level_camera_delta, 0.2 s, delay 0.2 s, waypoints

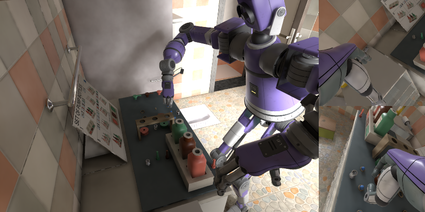R 31 617 881, 0 100 0, -6 0 -100, 9, tips 17 29 106, 18 63 107, 6 43 73, -10 40 65. L 169 373 242, 0 100 0, 100 0 -7, 96, tips 15 12 123, 21 -106 124, 4 -106 125, -13 -107 122. Base. Camera 1497, -3 57 82, 100 5 0

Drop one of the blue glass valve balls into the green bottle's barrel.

R501504501500500500501t501500501i500502501m500500502r500500500 L500500500500499500500 B499500500
